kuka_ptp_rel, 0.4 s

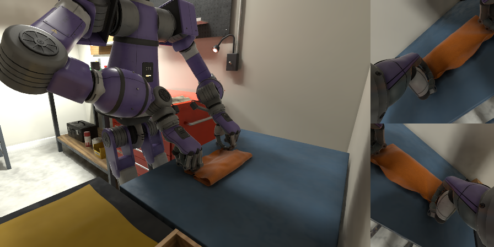R joints 62 46 -104 122 6 -73 96, 335 -108 859, 0 0 -100, 100 6 0, 0, tips 17 38 106, 19 51 107, 7 45 63, -10 43 56. L joints 21 39 -54 121 2 -72 57, 341 100 859, 0 0 -100, -99 12 0, 0, tips 17 -38 106, 20 -50 107, 7 -45 63, -10 -43 56. Torso joints 533. Base. Camera 657 -509 1156, -61 74 -28, 77 64 1

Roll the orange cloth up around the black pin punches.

R: GRIP(6.5)
R: SET_thumb({thumb_x -1.8, thumb_y -21.8, thumb_z 6.4})
R: SET_index({index_x -2.3, index_y 24.5, index_z 6.3})
R: SET_middle({middle_x -1.0, middle_y 0.0, middle_z 8.2})
R: SET_ring({ring_x 0.0, ring_y -0.2, ring_z 5.5})
L: GRIP(5.8)
L: SET_thumb({thumb_x -1.9, thumb_y 20.7, thumb_z 5.7})
L: SET_index({index_x -3.5, index_y -25.9, index_z 7.1})
L: SET_middle({middle_x -1.0, middle_y 1.3, middle_z 10.2})
L: SET_ring({ring_x 0.0, ring_y 2.0, ring_z 8.2})
